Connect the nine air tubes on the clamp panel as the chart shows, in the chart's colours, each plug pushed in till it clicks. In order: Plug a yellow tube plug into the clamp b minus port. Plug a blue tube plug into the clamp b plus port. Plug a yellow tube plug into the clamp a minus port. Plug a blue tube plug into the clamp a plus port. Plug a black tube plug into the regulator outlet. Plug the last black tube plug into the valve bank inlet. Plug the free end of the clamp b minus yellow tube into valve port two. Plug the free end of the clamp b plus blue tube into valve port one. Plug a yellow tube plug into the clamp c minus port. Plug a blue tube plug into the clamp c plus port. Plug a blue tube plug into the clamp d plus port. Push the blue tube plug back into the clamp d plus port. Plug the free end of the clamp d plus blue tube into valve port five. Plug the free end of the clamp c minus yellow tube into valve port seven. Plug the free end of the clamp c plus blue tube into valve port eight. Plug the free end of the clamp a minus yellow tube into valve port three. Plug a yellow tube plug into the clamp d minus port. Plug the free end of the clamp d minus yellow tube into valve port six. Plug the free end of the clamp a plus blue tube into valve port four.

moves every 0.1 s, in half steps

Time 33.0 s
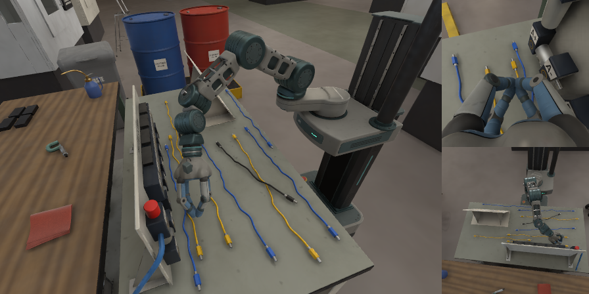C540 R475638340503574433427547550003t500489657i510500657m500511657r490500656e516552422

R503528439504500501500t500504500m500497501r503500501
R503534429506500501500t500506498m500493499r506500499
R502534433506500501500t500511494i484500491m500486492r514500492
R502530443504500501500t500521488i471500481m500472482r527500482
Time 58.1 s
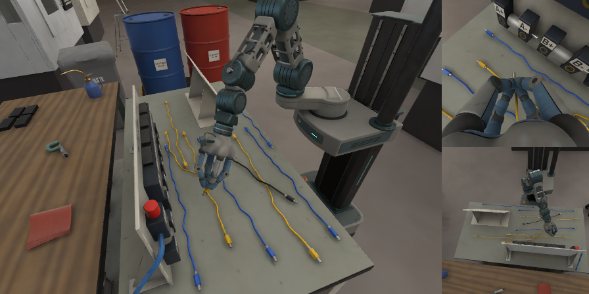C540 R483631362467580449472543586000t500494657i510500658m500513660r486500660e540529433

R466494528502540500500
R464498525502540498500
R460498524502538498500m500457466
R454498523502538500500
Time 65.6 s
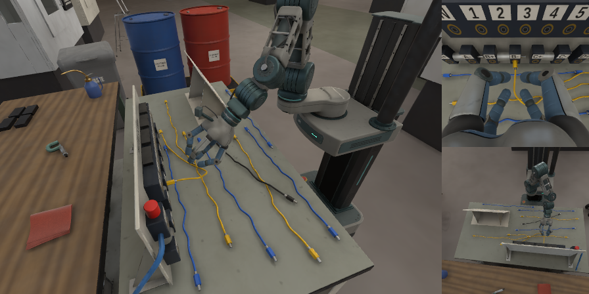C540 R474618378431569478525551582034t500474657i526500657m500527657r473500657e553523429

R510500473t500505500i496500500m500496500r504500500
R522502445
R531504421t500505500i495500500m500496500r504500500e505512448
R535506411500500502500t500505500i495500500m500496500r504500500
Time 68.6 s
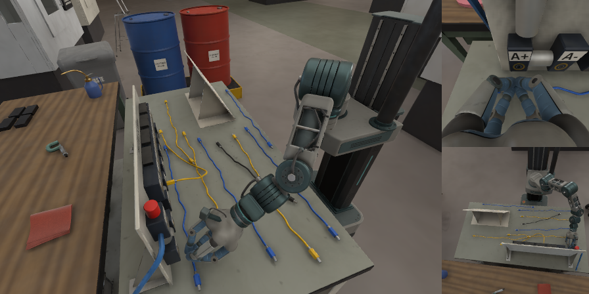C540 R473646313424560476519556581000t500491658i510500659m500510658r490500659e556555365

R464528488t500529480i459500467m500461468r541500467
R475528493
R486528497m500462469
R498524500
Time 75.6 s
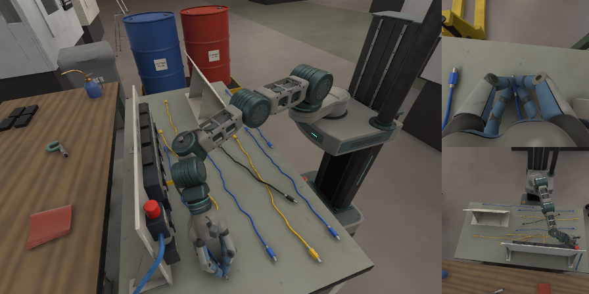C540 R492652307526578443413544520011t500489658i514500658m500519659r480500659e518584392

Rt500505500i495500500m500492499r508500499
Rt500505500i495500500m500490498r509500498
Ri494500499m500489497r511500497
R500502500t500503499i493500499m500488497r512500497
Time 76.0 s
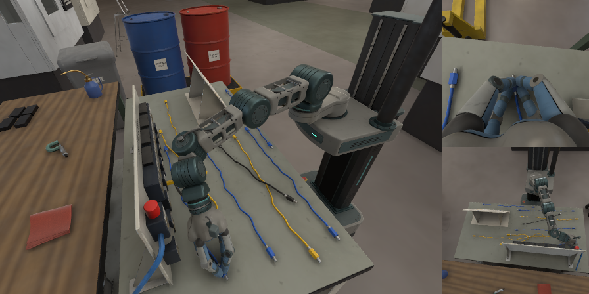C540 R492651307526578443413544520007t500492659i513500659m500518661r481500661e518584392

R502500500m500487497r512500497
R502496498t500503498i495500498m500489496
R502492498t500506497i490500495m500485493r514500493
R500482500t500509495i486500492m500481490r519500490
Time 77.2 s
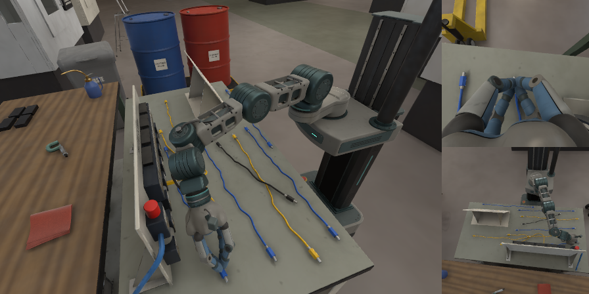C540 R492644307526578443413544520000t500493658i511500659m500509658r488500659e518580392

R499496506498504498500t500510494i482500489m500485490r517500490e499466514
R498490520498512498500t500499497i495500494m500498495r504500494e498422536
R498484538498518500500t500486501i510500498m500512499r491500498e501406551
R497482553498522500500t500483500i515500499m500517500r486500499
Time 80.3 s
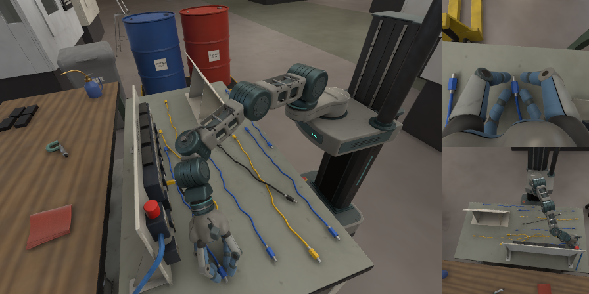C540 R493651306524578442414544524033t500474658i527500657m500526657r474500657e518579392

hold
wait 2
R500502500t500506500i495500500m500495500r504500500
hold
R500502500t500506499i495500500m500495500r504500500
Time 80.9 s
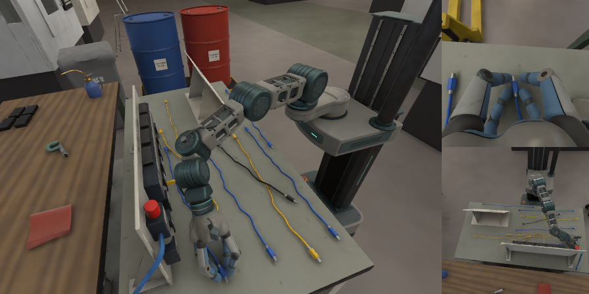C540 R493652306524578442414544524026t500478658i523500657m500523657r476500657e518579392

R500502500t500506499i495500500m500495500r504500500
R500504500t500505500i495500500m500495500r504500500
Rt500504500i495500500m500495500r504500500
Rt500504500i495500500m500494500r505500500
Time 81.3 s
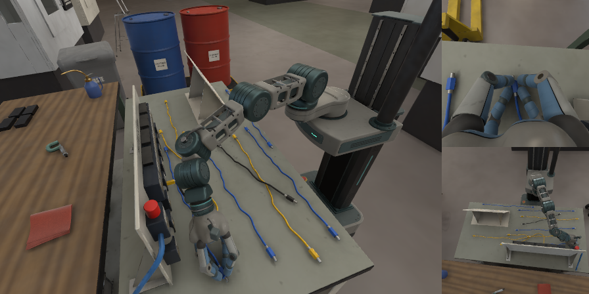C540 R492652306524578442414544524016t500485657i518500657m500519658r479500658e518579392

R500500498t500505500i495500500m500494499r505500500
Ri495500500m500492499r506500499
R502500498t500505500i495500500m500491498r508500499
Rt500505500i495500500m500491498
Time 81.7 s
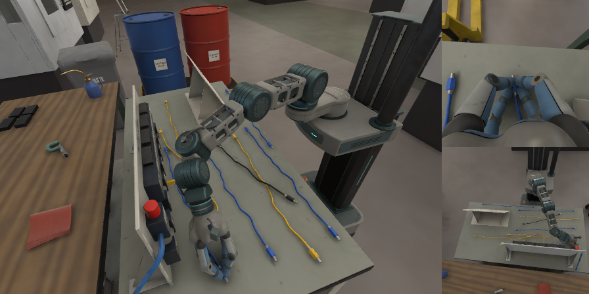C540 R492652306524578442414544524010t500489658i513500658m500518660r480500659e518579392

Rt500505500i494500500m500489498r509500498
R500500500i493500499r511500497
R500500500m500488496
R500496500m500488496r512500497
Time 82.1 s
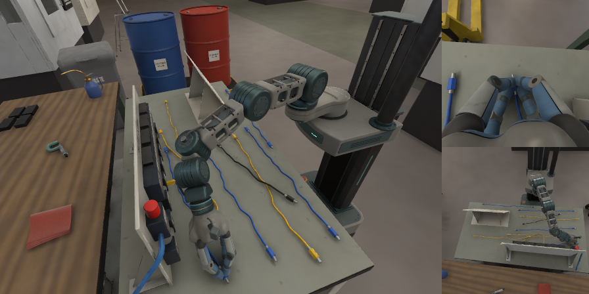C540 R492651306524578442414544524008t500491659i512500660m500517662r481500661e518579392

R500490498r513500497
R500482500t500505498i493500497m500488495r510500496
R500474500t500507497i489500495m500484493r514500493
R500468502t500509495i486500493m500481491r518500491
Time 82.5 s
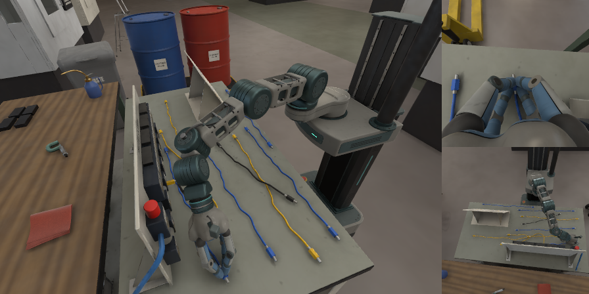C540 R493648306524578442414544524006t500491659i511500660m500517662r481500662e518577393

R500468500t500511493i482500490m500477488r522500488
R502480500t500511493i481500489r523500488
Rt500513492i478500487m500473485r526500486
Rt500514493i478500487m500473485r526500486
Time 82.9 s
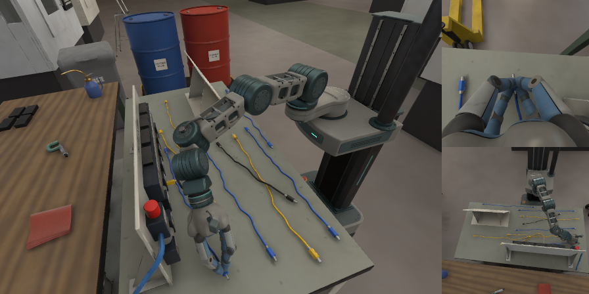C540 R493644306524578442414544524004t500492658i510500659m500515661r482500661e518574393

hold
hold
R505488515500510498500t500518488i470500480m500466478r534500479
R511476535500520500500t500523484i463500473m500459471r541500472e515408546
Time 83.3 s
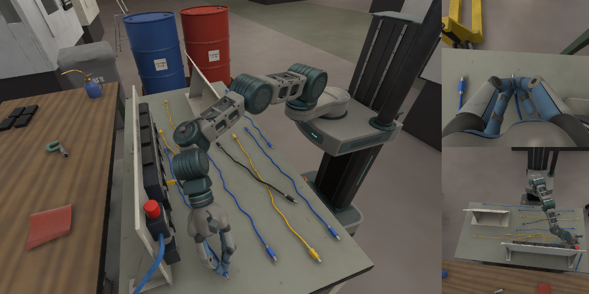C540 R493643306523578441415545526002t500493658i510500659m500514661r482500661e519571394

R515470554500530500500t500525482i460500469m500457467r544500468e528390559
R516476561502536500500t500527481i457500466m500457465r544500466e539398555
R517482557504538501500
R513482556504538501500
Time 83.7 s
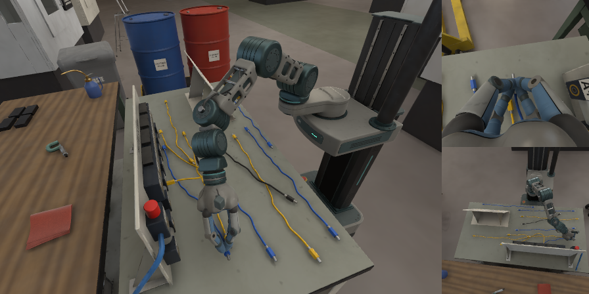C540 R496638317508578438423544546000t500494657i510500659m500512660r485500660e526549406

R507482557502538500500
R503484552502536500500
R500486549502536498500i458500465
R496486546502538498500
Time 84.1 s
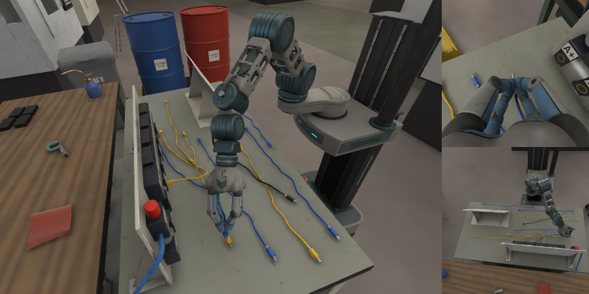C540 R496634329491578439439544566000t500494657i510500659m500512660r485500660e534538413

R491488543502538500500
R487488540502536500500
R484490538502538498500
R478490536502538498500
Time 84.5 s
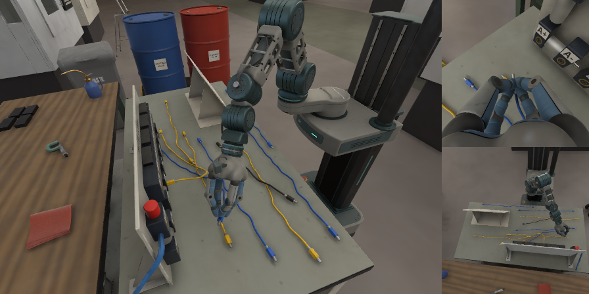C540 R493632338475579444459544580000t500494657i510500659m500512660r485500660e541532417

R477492532504538501500
R473494531504538501500
R470496528502538500500
R464496527502538498500
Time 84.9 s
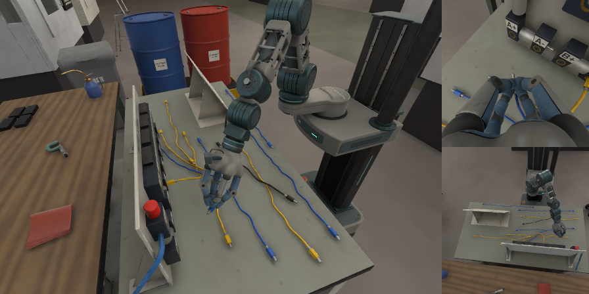C540 R487631345461580454483543589000t500494657i510500659m500512660r484500660e545529416

R460496524502538498500
R457498522502538500500
R453500521502538500500
R449500518500538500500
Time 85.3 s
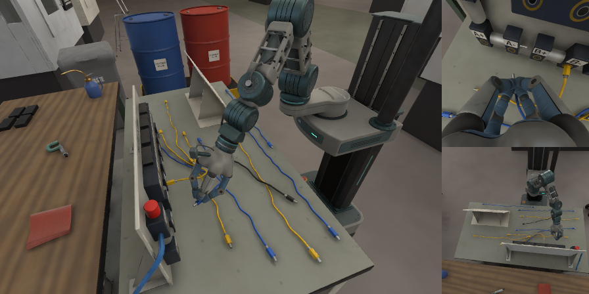C540 R477630350451581467508542590000t500494657i510500659m500512660r484500660e545530412

R448500516500536500500
R449504512502534500500
R461512508502524500500
R478518506500514500500m500456465
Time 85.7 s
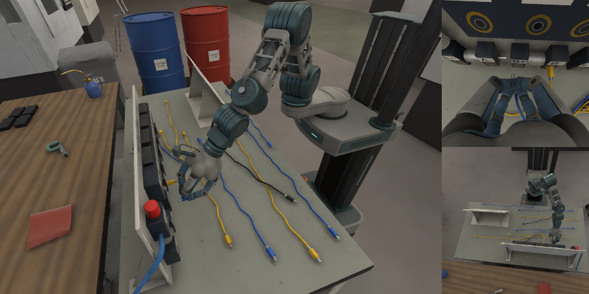C540 R467632353445581479529541586000t500494657i510500659m500512660r484500660e542534406

R489514502500508500500
R494508501
R498504500
R500502502
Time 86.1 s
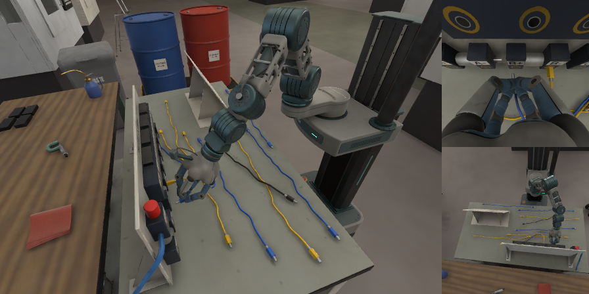C540 R465634353445581482532541585000t500494657i510500659m500512660r484500660e540535404

R500502502
hold
hold
hold
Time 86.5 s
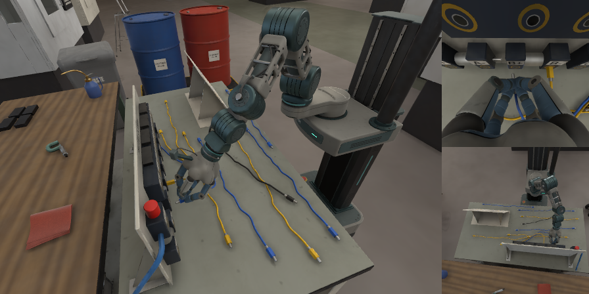C540 R465634353445581481532541585000t500494657i510500659m500512660r484500660e540535404

R496498499500506500500
R495498497500510500500
R493500496500512500500
R492500498500512500500
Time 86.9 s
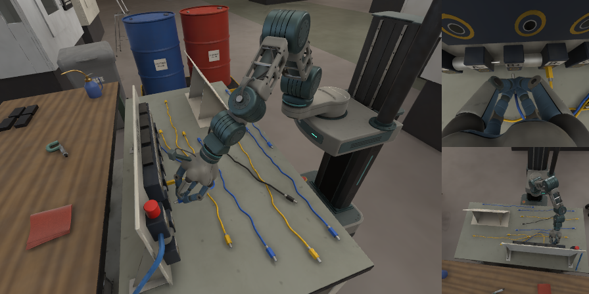C540 R464634353444581485537541583000t500494657i510500659m500512660r484500660e540536402

R492498498500510500500
R492498498500510500500
R488498498500508500500
R487500495500506500500
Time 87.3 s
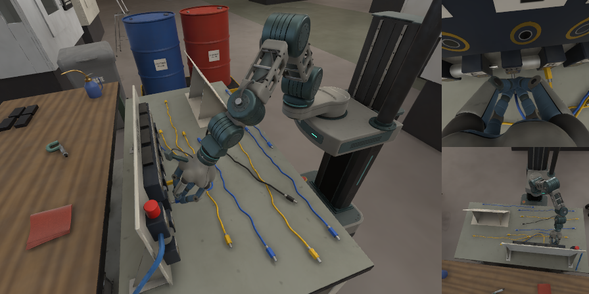C540 R462634352443581489543541580000t500494657i510500659m500513660r484500660e540538400

R483500494
R482500496
hold
R492498498
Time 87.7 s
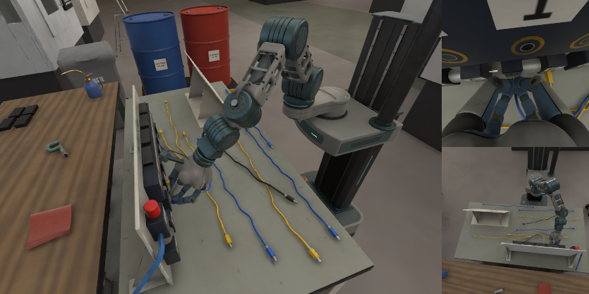C540 R460634352443582490544541580000t500494657i510500659m500513660r485500660e539539399

hold
hold
R487498495
R481498494
R477496493500500500500
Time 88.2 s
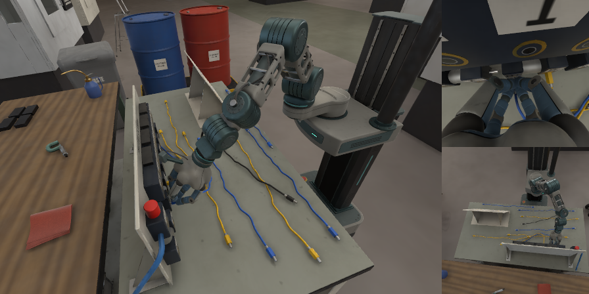C540 R459634351444582490544540580000t500494657i510500659m500513660r485500660e538540398

R475496493
R481496494497500504500
R481496494496500511500
R485498495494500521500
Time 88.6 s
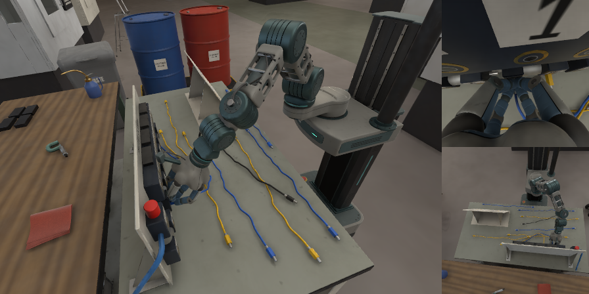C540 R458634351444582490544540580000t500494657i510500659m500513660r485500660e537541398

R487498495492500527500
R489500496494500529500m500456464
R489500496494500527500
R493498496494500519500
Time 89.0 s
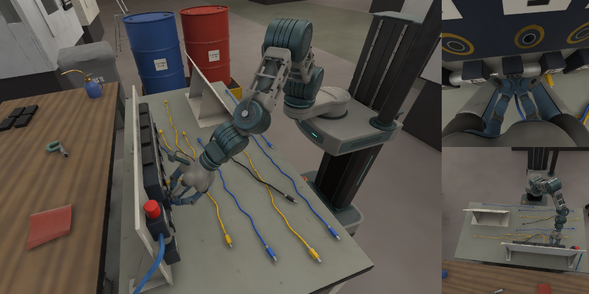C540 R459634351432572488537548579000t500494657i510500659m500513660r485500660e541540396

R494496499496500511500
R494496499
hold
hold
R494496499t500523484i462500470m500460469r540500470
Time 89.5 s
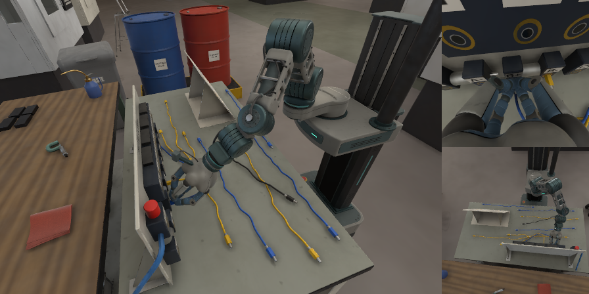C540 R459634351429570487535551579000t500494657i510500659m500513660r485500660e541540395

Rt500506493i482500485m500480484r522500484
R496496499t500486501i507500496m500505495r498500495
R498496502t500482501i516500498m500513497r489500497
R504496503t500484501i515500500m500514498r489500498
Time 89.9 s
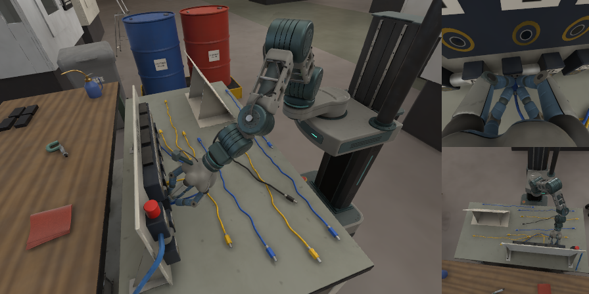C540 R459634352428569487535551578018t500483656i519500656m500520657r479500657e541540395

Rt500486501m500512500r489500500
R504496499t500489502m500504501r496500501
R506490499t500490503m500500501r500500501
R512482501t500490503
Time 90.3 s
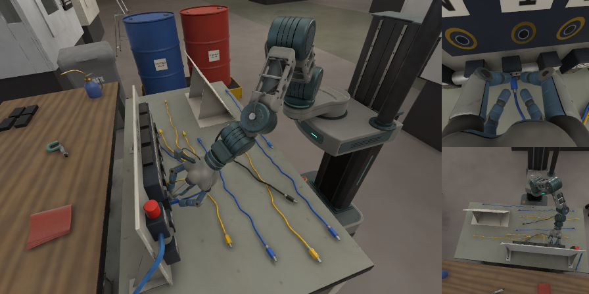C540 R460633352428568487535552578033t500475656i526500657m500527657r472500657e542539396

R516476503e513486517
R523466507
R528462512500498500500t500502500
R537474510500488498500t500505499
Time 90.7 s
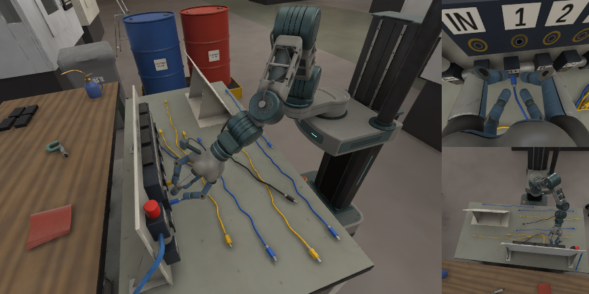C540 R466625354428568485533552579038t500470658i527500657m500527658r473500657e546534400

R543492509500478498500
R547502512500470498500
R551504511500464498500
R549504508503462496500t500501500
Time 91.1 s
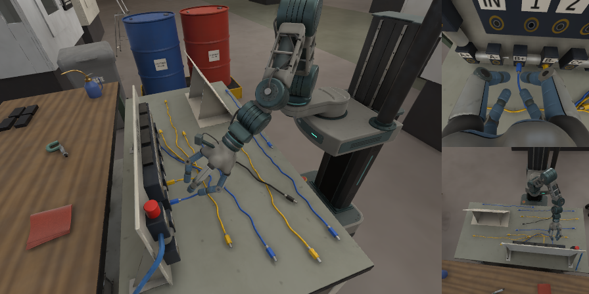C540 R476626355434569470515551585035t500473657i527500657m500527658r473500657e550529410

R547506508503462496500
R543506507501460496500
R540506506501460496500
R534506503500460498500
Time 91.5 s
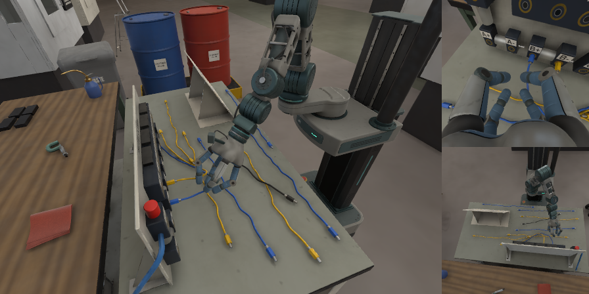C540 R485627356446570454492550586034t500474657i527500657m500527658r473500657e550526421

R533508501500460498500
R529510500501460496500
R525510499503460496500
R521510496503460496500
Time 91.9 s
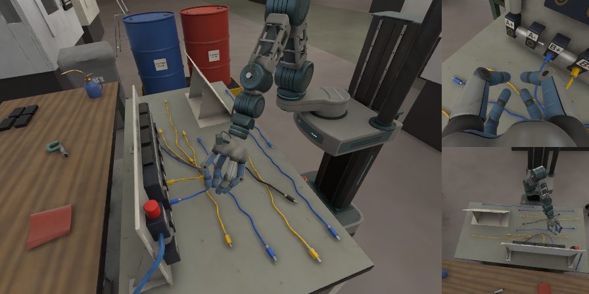C540 R491628356459572443471549582034t500474657i527500657m500527658r473500657e546526428

R518512494500460498500
R513514495500460498500
R508514491500460498500
R504514489502460498500
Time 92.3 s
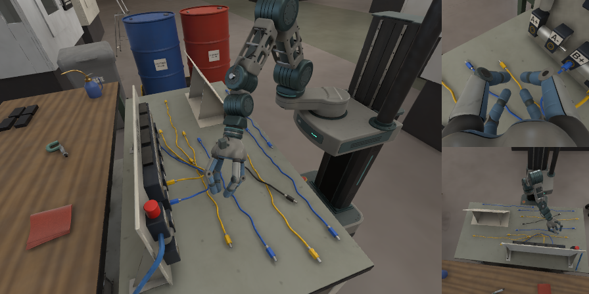C540 R495631354480573435447548570034t500474657i527500657m500527658r473500657e539529432

R502514488502462498500
R498516489502462498500
R497516487502462498500
R494512489500470498500
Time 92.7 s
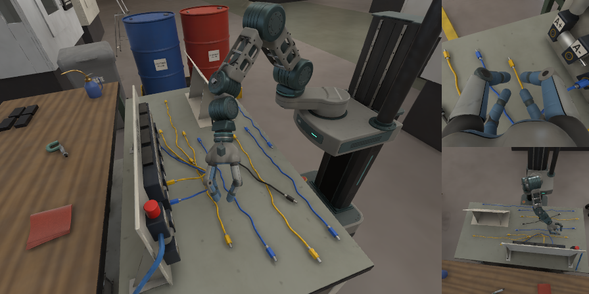C540 R495635351498574433430547554034t500474657i527500657m500527658r473500657e531535431

R495508493500480498500
R499504496500488500500
R498504498500494500500
R498502498
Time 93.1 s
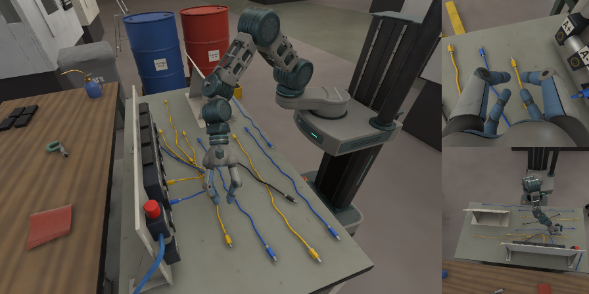C540 R495636350503574433427547549034t500474657i527500657m500527658r473500657e527539430

R498500498500498500500
R500500498
hold
hold
hold
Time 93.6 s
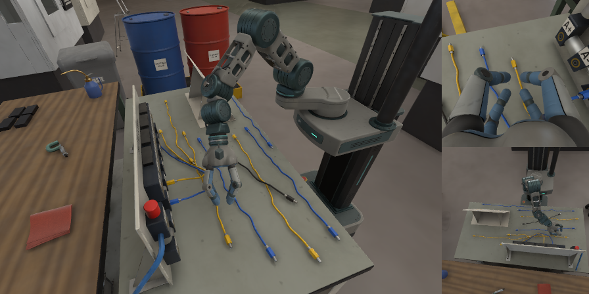C540 R495636350504574433426547548034t500474657i527500657m500527658r473500657e527539430

R501508478502490500500
R502516453504478501500
R503524435504470499500
R504526431504468501500
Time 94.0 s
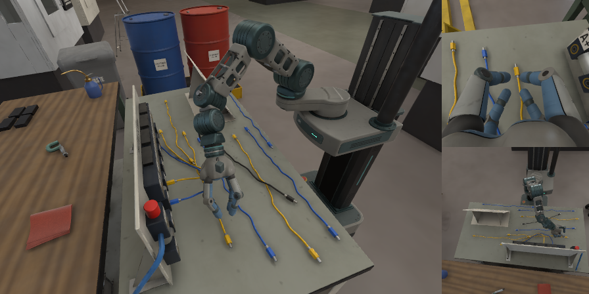C540 R496639340515576437419546537034t500474657i527500657m500527658r473500657e523545423

R504528433504470501500
R505532438504474501500
R505538456502484502500
R505540475500492502500
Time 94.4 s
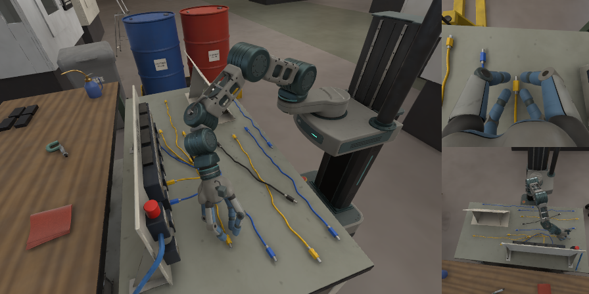C540 R497647329524578442414545524034t500474657i527500657m500527658r473500657e518557411

R502534490
R499526496500500500500
R500514500
hold
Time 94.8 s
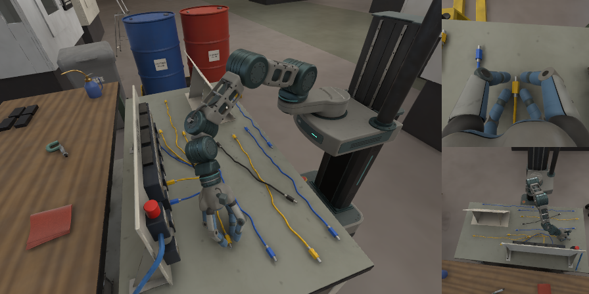C540 R497651328524578442414545524034t500474657i527500657m500526658r473500657e517561409

hold
hold
R500502500t500505500i496500500m500495500r505500500
hold
R500504500t500505500i496500500m500495500r505500500
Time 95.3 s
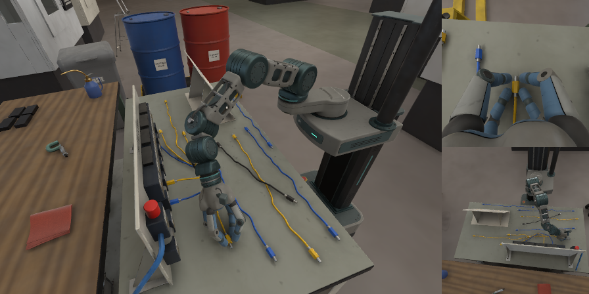C540 R497652328524578442414545524026t500478657i523500657m500523658r477500658e517561409

Rt500505500i495500500m500495500r505500500
R500502500t500505500m500495500r505500500
R500502500t500505500i495500500m500494500r505500500
Rt500505500i495500500m500494499r506500499
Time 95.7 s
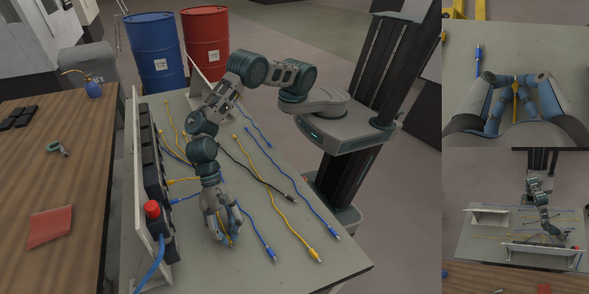C540 R497652328524578442414544524017t500484658i518500657m500520659r480500659e517561409

Rt500505500i495500500m500493499r507500499
R500500498t500505500i495500500m500492499r508500499
Rt500505500i495500500m500491498r508500498
Rt500505500i495500500m500490498r510500498
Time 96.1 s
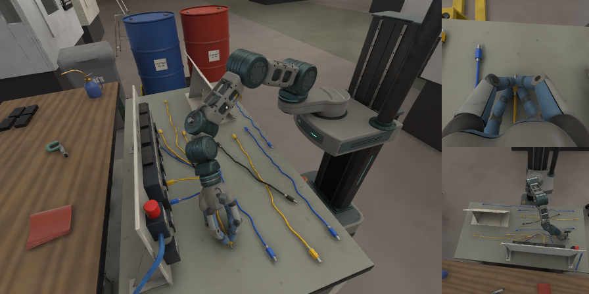C540 R497652328524578442414544524010t500490658i513500658m500519660r481500660e517561409

Rt500505500i495500500m500489498r511500498
Ri494500499m500488497r512500497
R502500498i493500499m500487496r513500496
R502498498t500506497i492500496m500485493r514500493
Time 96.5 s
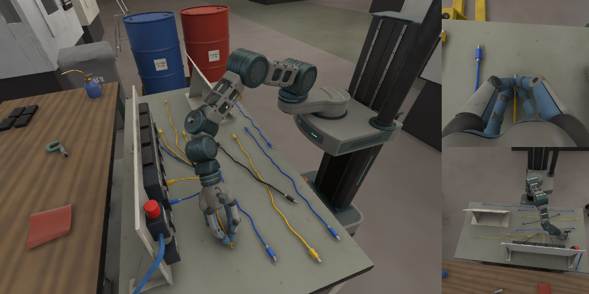C540 R497651328524578442414544524008t500491659i512500660m500518662r481500662e517561409

R502492498t500510495i486500493m500479490r521500490
R500482500t500514492i480500488m500473485r527500486
R500474500t500514492i480500488m500472485r528500485e504490509
R500470500i480500488r527500485e506488511
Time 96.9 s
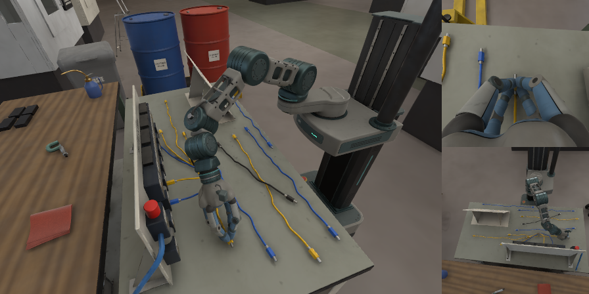C540 R497647328524578442414544524005t500493658i511500659m500517661r483500661e517559410

R500468500m500473485
R498478500
hold
hold
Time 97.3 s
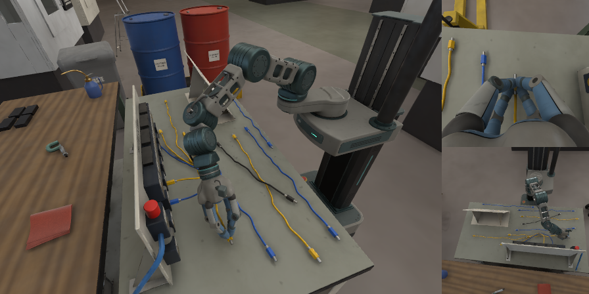C540 R497644328524578442414544524005t500493658i511500659m500517661r483500661e518557411

hold
R505490505500510500500t500515491i476500485m500469482r531500482
R510480510500522500500t500523484i466500474m500458470r542500471
R515478517502530500500t500527481i461500469m500453464r547500465
